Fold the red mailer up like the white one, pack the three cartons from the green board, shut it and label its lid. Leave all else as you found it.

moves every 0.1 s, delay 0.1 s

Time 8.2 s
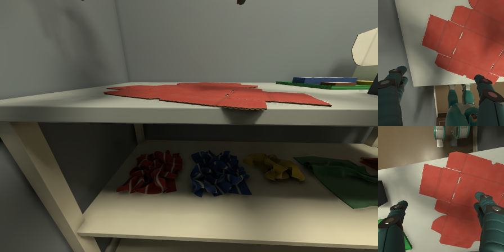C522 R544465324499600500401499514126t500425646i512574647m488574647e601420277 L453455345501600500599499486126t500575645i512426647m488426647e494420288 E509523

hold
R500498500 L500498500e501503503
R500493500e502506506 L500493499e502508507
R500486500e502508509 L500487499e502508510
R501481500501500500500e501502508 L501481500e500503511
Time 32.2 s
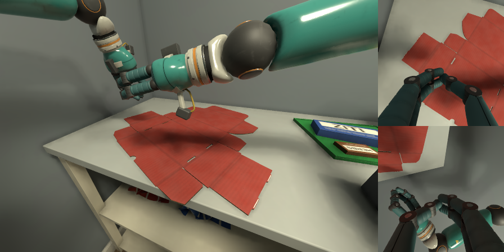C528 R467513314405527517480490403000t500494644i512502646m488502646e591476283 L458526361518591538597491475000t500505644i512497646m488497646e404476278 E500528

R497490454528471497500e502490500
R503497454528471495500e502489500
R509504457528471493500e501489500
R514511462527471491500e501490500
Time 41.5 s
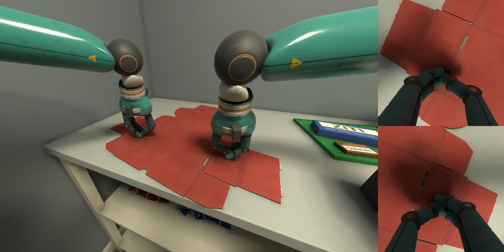C528 R531556318515596525599486491000t500500641i512497643m488494641e592489280 L462554341489595528599514491000t500506644i512497646m488497646e410485280 E500528

R515501507500495499500t500520486i500484490m500487492 L506503471499494500500
R515500508500495499500t500514491i500489494m500492496 L507503470498495499500
R513500509500495500500t500509495i500494497m500496499 L508503471498495499500
R511501508500496500500t500503498i500499499m500501501 L508503473499495500500
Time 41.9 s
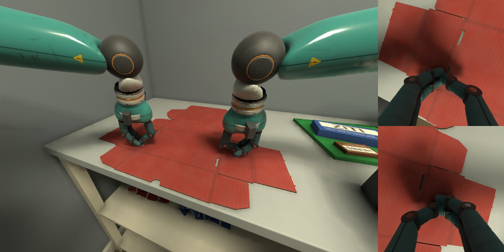C528 R537556321514596526599486499000t500499642i512497644m488495642e597487278 L464554329487596527599514499000t500506644i512498646m488497646e407486278 E500528

R510501507500496500500t500497500i500503501m500505503 L508503476499496500500
R508501506500496500500t500494502i500506503m500508504 L507503480499496500500
R506501505500497500500t500494501i500505502m500508504 L505503484499496500500
R503501503500498500500i500505502m500508504 L503503490
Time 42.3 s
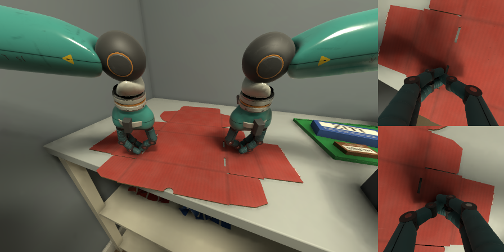C528 R540556324512596526599486504000t500497642i512500645m488496643e600486277 L467554321485595526599514504000t500506644i512498646m488498646e408487278 E500528

Rt500494502m500509504
Rt500494502i500505502
hold
Ri500506502m500510504
R502503503t500493501 L502504496
R503504506m500511504 L505504493
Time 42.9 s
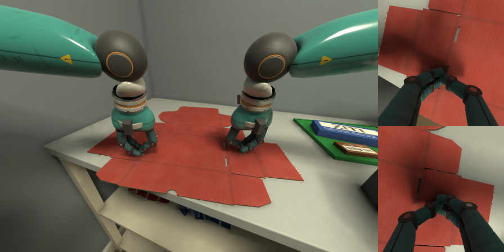C528 R540557324512596527599486505000t500496641i512500645m488496642e600486277 L467554321485595526599514505000t500506644i512498646m488497646e408487278 E500528

R505503511m500511505 L508504489
R506503514t500493502 L511504487
R507503516m500512506 L512504486
R507503515t500488503i500502501m500514507 L512504486
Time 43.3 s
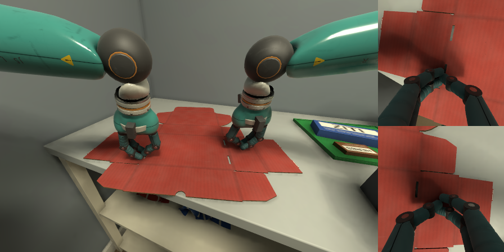C528 R543557329512596526599486505000t500494641i512505647m488495641e600486277 L471555316485595526599514505000t500506644i512498646m488496646e410488279 E500528

R505502513t500489503i500501501 L510504488
R504502510t500489503 L508504491
R503503506t500491502i500499500 L505504495
Rm500510505
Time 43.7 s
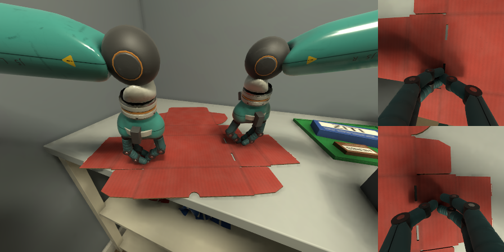C528 R544556333512596526599487505001t500485643i512506647m488500643e599485278 L474555313485596526599514505000t500506644i512498646m488497646e412489280 E500528

R501504501t500495502m500508504
Rt500497500i500495497m500505502
R501503501t500510495i500485492m500495497 L501503498
R501497501t500522488i500477487m500486492 L501497498
R501489501t500525486i500479487m500483490 L501490498
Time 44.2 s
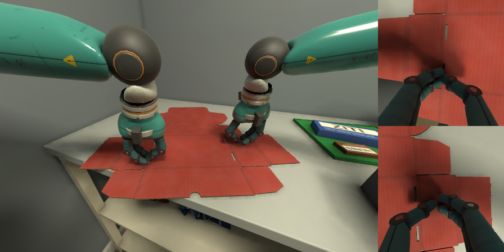C528 R544556333512596526599487505000t500484642i512501645m488500643e599485278 L474555313485596525599514505000t500506644i512498646m488497646e412489280 E500528

R500481502501500502500t500519490i500485491m500486492 L499483502501500499500
R501480502501500504500t500518491i500485491 L496482505501500497500i500501499m500501499
R503482505501500509500m500487493 L490483514501500492500
R503488506501500510500m500486492 L490488516501500491500
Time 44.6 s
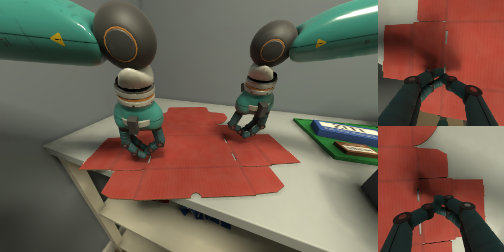C528 R544549334507596528599491505000t500493639i512495642m488496641e603481276 L473548314489596526599511505000t500506644i512497646m488497646e407485278 E500528

R502496503t500518490m500485491 L494496509501500495500i500501500
Rt500516491i500487491m500486492
R500501500t500511494i500491494m500491495
R500500500t500505497i500495497m500495498 L500500500
